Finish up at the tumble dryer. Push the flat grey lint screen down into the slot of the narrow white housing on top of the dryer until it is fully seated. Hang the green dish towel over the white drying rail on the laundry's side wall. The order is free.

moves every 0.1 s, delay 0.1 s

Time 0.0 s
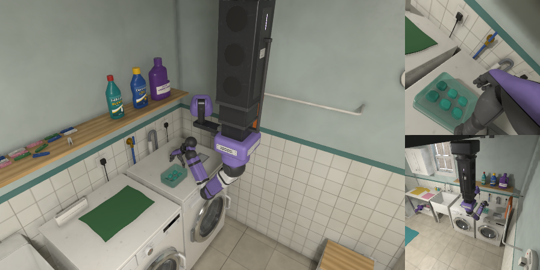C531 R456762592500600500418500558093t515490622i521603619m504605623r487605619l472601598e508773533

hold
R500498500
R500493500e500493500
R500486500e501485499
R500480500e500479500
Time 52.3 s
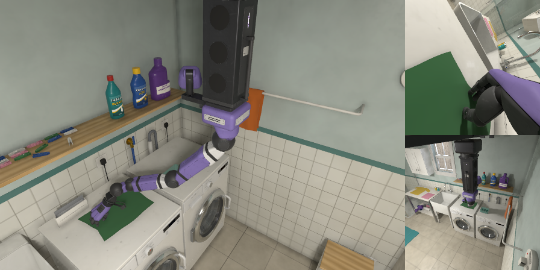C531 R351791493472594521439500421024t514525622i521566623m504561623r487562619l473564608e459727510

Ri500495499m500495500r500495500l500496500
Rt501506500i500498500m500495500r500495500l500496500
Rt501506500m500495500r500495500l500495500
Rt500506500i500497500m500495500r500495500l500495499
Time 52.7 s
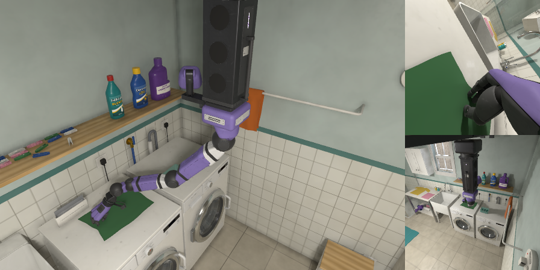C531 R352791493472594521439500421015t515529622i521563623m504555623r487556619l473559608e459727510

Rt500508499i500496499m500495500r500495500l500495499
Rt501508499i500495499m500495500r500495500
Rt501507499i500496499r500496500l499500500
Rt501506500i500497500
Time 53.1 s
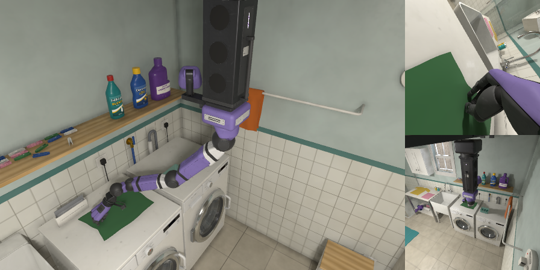C531 R351791493472594521439500421004t514536622i521561622m504549623r487549620l473554607e459727510

Rt501506500l500501500
Rt501506500
Rt501507499i500496499l500505501
Rt501508499i500495499
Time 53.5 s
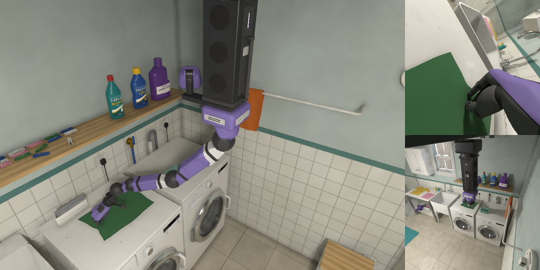C531 R352791493473594521439500421001t514539623i521561622m504548623r487548619l473555607e459727510

Rt501508499i500496499l500504501
Rt501503499
Ri500496499
Ri500496499
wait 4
Rt501505498i500501500l500498500
Rt503521491i500492498m501494497l500497500
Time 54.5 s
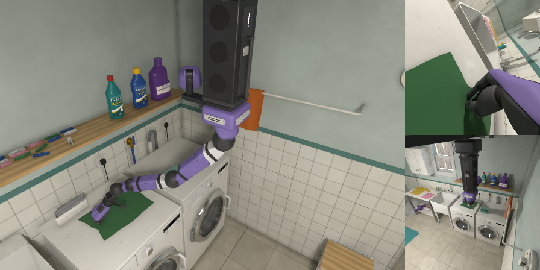C531 R351791493473594521439500421000t514540623i521558622m504549623r487548619l472560608e459727510

Rt506535479i499483494m502489494l501496499
Rt508542469i499476490m502486492
Rt507535473
Rt507533475i499477490l500502500
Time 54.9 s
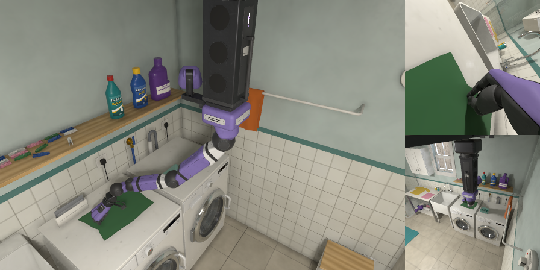C531 R352791493473594521439500421000t515551619i520557622m504545621r487548619l473556607e459727510

hold
Rl500503501
Ri498476490
hold
Rl500497500
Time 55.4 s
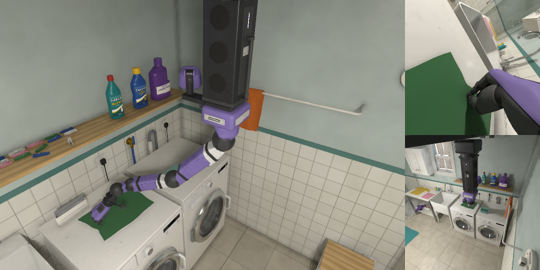C531 R351791493473594521439500421000t515553618i522558622m504543621r487548619l473559608e459727510

hold
Rl500497499
Rl500498500
Rl501500500
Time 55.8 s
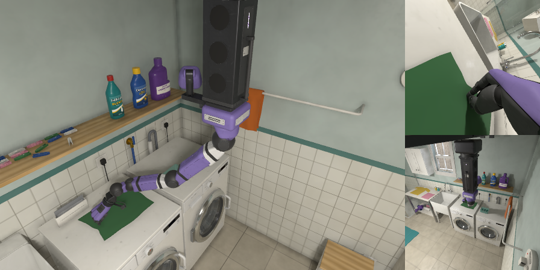C531 R351791493472594521439500421000t515553618i522557622m505542620r487548619l473556607e459727510

Rl500502500
Rl500499500
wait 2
Rl500498500
hold
Rl500498500
Rl501498500
hold
Rl500498500
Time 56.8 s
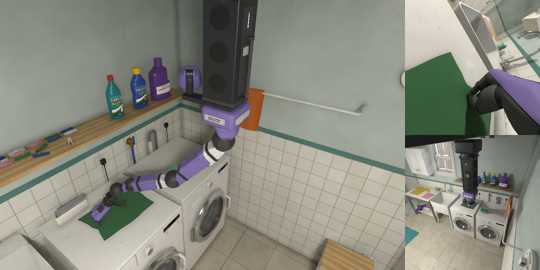C531 R351791493472594521439500421000t515553618i522557622m505542620r487548619l473552607e459727510

Rl500499500
Rl500499500
Rl500499500
hold
Rl500499500
Rl500499500
Rl500499500
Rl501498500
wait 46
R501496500
R501489500
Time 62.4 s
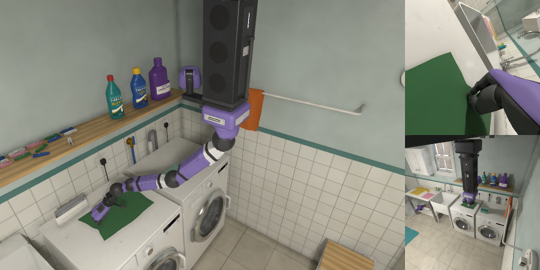C531 R351791493472594521439500421000t515553618i522557622m505542620r487548619l473548606e459727510

R500476500
R501464500499501501500
R503459500497502504500
R507459499496502507500t502509494i499490497m500502500r500501500l499502501
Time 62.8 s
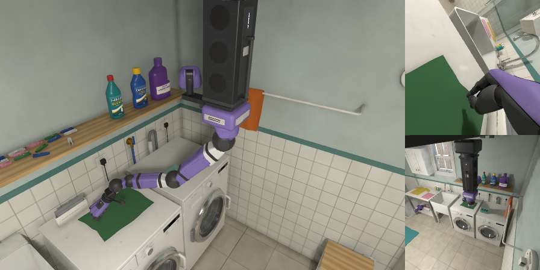C531 R352781493472594521439499421000t515553618i522557622m505542620r487548619l473548606e460728511

R510458499495502509500t502506496i499493498m499505501r500504500l499505501
R512458499494502509500t501505496i499493498
R515458499494502509500t501510493i499491497m499503501
R517457499495502509500t499501498i500496499m499505503
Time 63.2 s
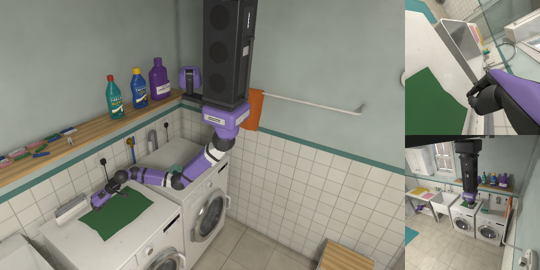C531 R356763492461591515437486423000t516552618i522558622m504543619r487551619l472552607e467734513

R521456499495502509500t498494501i500499500m499507504l500501500
R522454500494503510500
R523452499494503510500i499499500
R525451500495503510500
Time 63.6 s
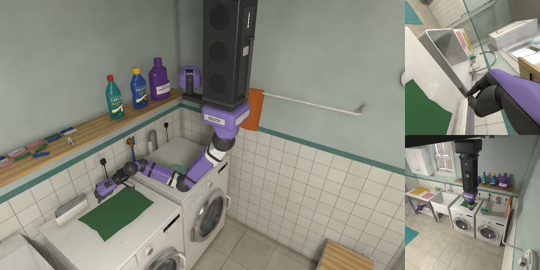C531 R364743492449585510437471427000t516550618i523559622m504545620r487552619l472553607e474738514

R527449501495504511500
R529449500494504511500
R531450500494503512500
R532453500495503512500m499504502
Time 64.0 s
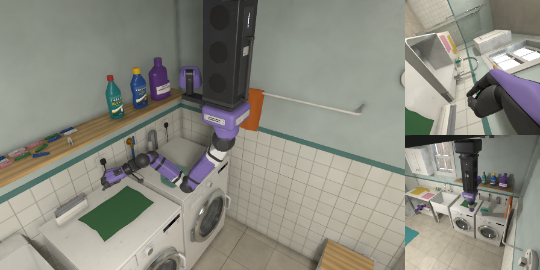C531 R375721492436576508439456434000t516549618i522559622m504546621r487552619l472553607e478741515

R528463499496503509500i500499500
R521474499497502507500
R511486500
R503496500499500501500
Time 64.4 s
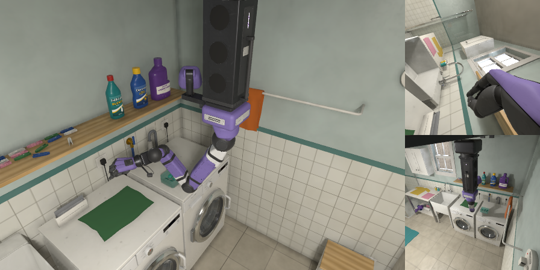C531 R387704491426566506444443439000t516549618i522559622m504546621r487552619l472553607e481742516

R499499500i500498499
hold
hold
hold
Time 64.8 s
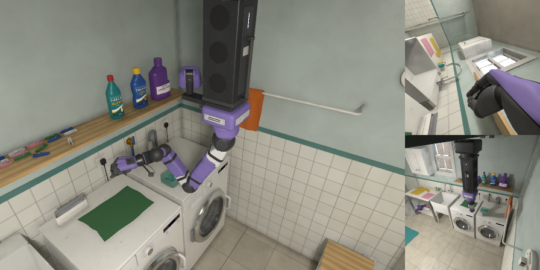C531 R388703491425566506445442440000t516548618i523558622m504547621r487552619l472553607e481742516

Rt498491503i499505502m499504502
R499500501t498493503i499504501
Ri499502500m500503501
Ri500498500
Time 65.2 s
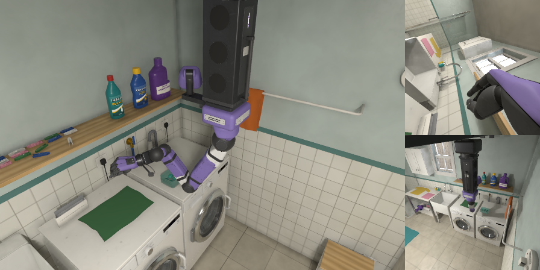C531 R387703492425566506445442440000t514542620i522562623m503550623r487552619l472553607e481742517

Rt500500501i500499500
Rt500501501
R495505500501500498500t500487500i499505501m501510499r500512500l500511501
R486515501502499496500t500479500i499513501m500521500r500522500l500520501
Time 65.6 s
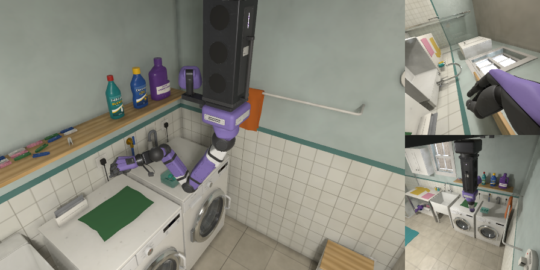C531 R387703492425566506445443440000t514541622i522561622m503552623r487552619l472554607e481742517

R476528502503498492500t501473500i500518501m500531501r500526501l500526499
R469542502505497489500t501473500i500524499m500529500r500525500l499525496
R466549502506497487500t501482500i500517499m501518499r500515500l500516496
R468553502506497487500t500491500r500511499l501509497
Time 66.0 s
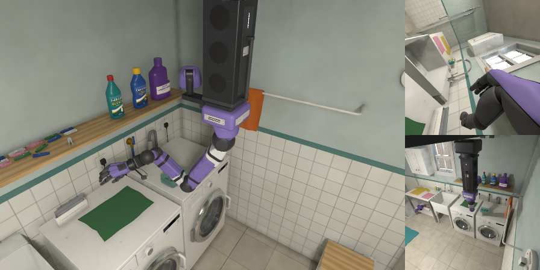C531 R376718492434575508440454434060t515510622i521584623m503586624r487583620l471584606e478741516

R470552501505497487500l501504498
R473551501505496487500m500501500
R475549502506496488500l500501500
R477548502506497488500
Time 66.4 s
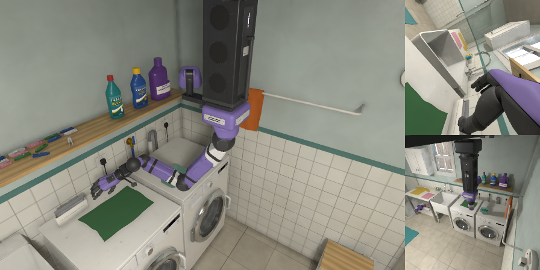C531 R364741493450586511436472428070t515505622i521590623m504590623r487591619l472590603e473737515

R479546502505497488500
R481543504505497489500
R485542504506498489500
R488542503506497489500
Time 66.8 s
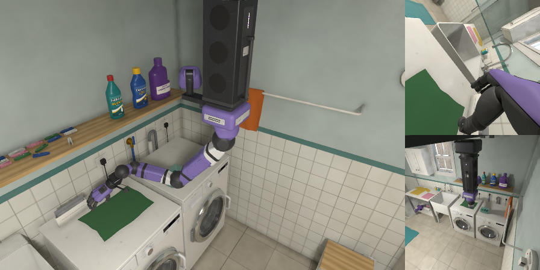C531 R356761495466593516436489424070t515505622i521590623m504590623r487591619l472591604e465732515

R491540502505497490500
R494538502504498492500
R497536500502498495500
R499532500501499498500
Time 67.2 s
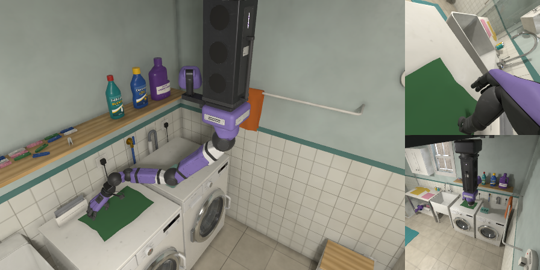C531 R353778496478595521439503421070t515505622i521590623m504590623r487591619l472591604e458725513

R499527501
R500522500
R500515501
R500510500
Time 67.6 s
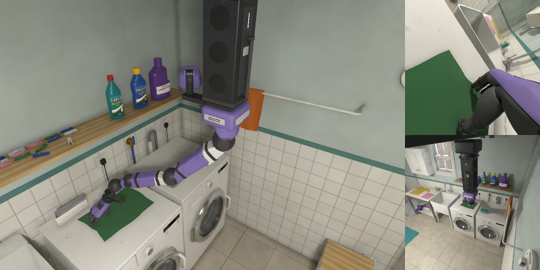C531 R353789496479596521439504421070t515505622i521590623m504590623r487591619l472591604e456724512

R500507500
R500506500
R501506500
hold
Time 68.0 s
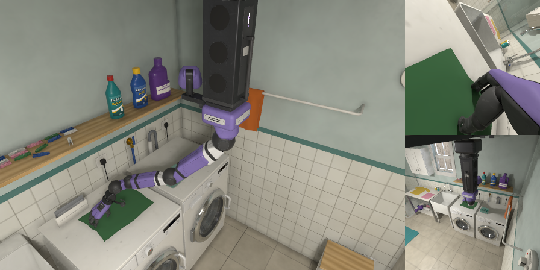C531 R352791496478595520440503420070t515505622i520589623m504590623r487591619l472591604e456724512

Ri501501500
Ri501502500
hold
R502505501499500500500
R503505501497500501500
R503505501497501501500
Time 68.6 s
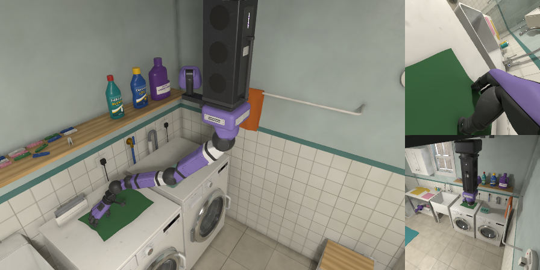C531 R352791496477595519440501420070t515505622i520589623m504590623r487591619l472591604e456724513

Ri502502500
R502504501500500500500t501500500
hold
hold
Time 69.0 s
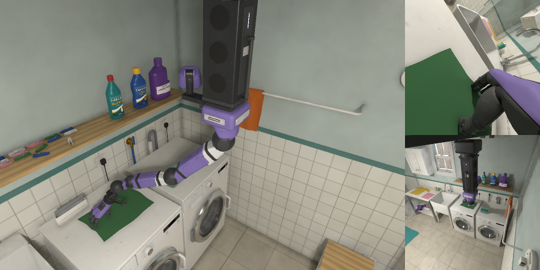C531 R352791496476595517439499421070t514505622i521591622m504590623r487591619l472591604e457725513

R502504500500500499500t501505500i500495500m500495500r500495500l500496501
R502504500501500499500
Ri500493500m500495500r500495500
Ri500490501m500495500r500495500l500501500
R502504500500500499500i500490501m500495500r500495500
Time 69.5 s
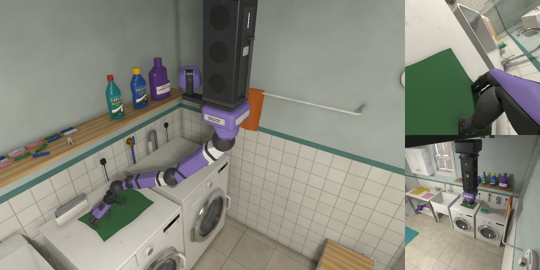C531 R352791496476595518439500421065t514507622i521588622m504585623r487586619l472587605e457725513

Rt501504501m500495500r500495500
Rt501504500m500495500r500495500l500497501
Rt501505500m500495500r500495500l500496501
Rt501506500m500495500r500495500l500496501
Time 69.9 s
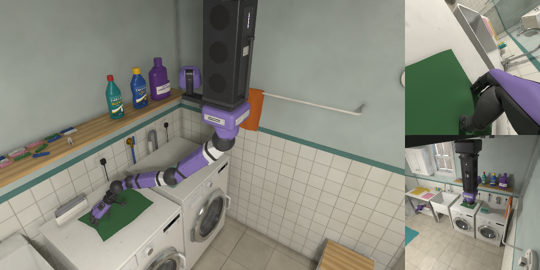C531 R352791496476595518439500421057t514509622i521582623m504579623r487580620l472588605e457725513

Rt501505500m500495500r500495500l500497501
Rt501505500m500495500r500495500l500499500
Rt501506500i500501500m500495500r500495500l500499500
Rm500495500r500495500l500496501
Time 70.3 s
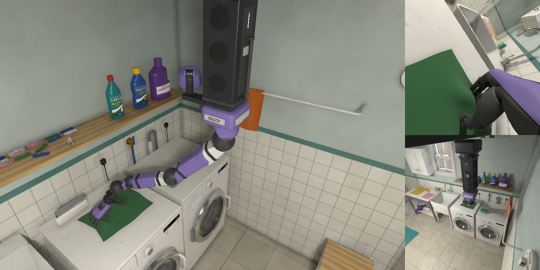C531 R352791496476595518439499421049t514513622i521582623m504573623r487573620l472583606e457725513

Rt501506500m500494500r500495500l500497501
Ri501501500m500494500r500495500
Rt501505500m500494500r500495500l500496501
Rt501506500m500494500r500495500l500495501
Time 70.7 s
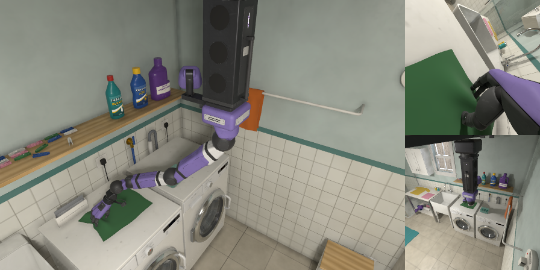C531 R352791496476596518439500421044t514516622i520583623m504567623r487567620l472580607e457725513

Rm500493499r500495500l500495501
Rt502507500m500493499r500495500l500494500
Rt502507500m500492499r500495500
Rt502508499m500493499r500495500l500495500
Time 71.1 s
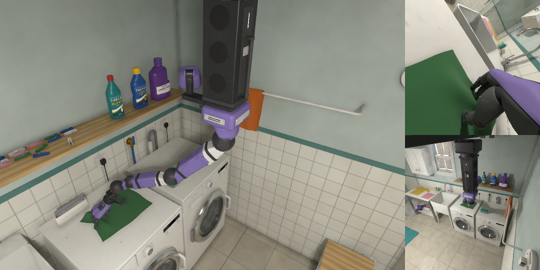C531 R352791496476595518439500421039t513518623i521583623m504562624r487560620l472574608e457725513

Rt501505499m500492499r500494500l500493500
Rt502513497i500496500m500495498r500508500l501496500
Rt504530490i500486499m501491495r500509500
Rt506542480i500476497m501487493
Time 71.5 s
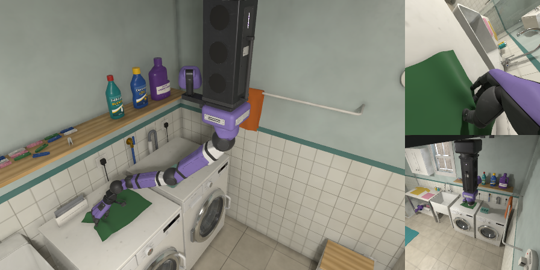C531 R352791496476595518439500421032t514523622i521582623m504557624r487557620l472566608e457725513

Rt506538479i500475495m501485493r500500499l500497500
Rt504527484i500481495m501484494r500496500l500495500
Rt503524486m502483493r500495500l500495500
Rt503525485i500483495m502481492r500495500l500495500
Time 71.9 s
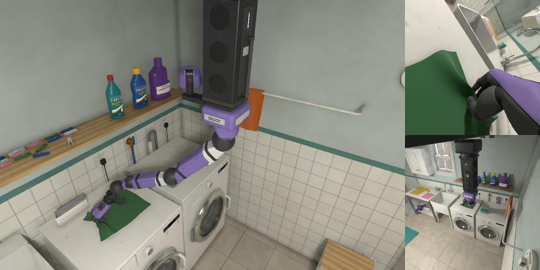C531 R352791496476595518439499421000t518546615i521567622m503555623r487562619l473564608e457725513

Ri499482495m503481492r500496500l500496500
Rt503525484i499481495m504480491r500496500l500496500
Rt503526483
Rt503528482i500480494r500497500l500498500
